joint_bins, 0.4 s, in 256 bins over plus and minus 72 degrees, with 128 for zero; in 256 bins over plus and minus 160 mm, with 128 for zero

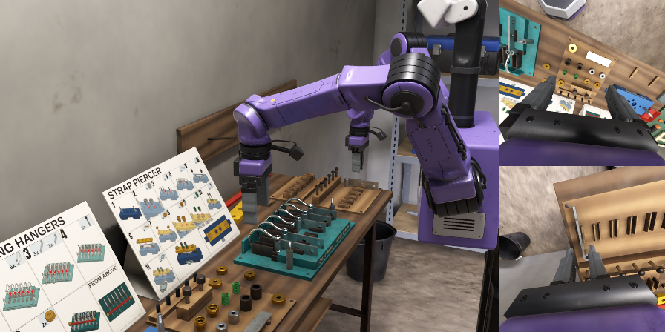R joints 157 32 -45 103 6 -44 -26, 330 -592 77, 0 0 -100, 20 98 0, 26. L joints 163 29 14 103 -10 -82 44, 479 284 261, 0 0 -100, 0 100 0, 94. Torso joints 719. Base. Camera 177 1411 759, 26 -91 -32, -96 -26 -2

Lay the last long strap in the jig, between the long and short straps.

127 129 128 127 128 129 128 71 128 128 128 128 128 128 128 255 128 128 128 128
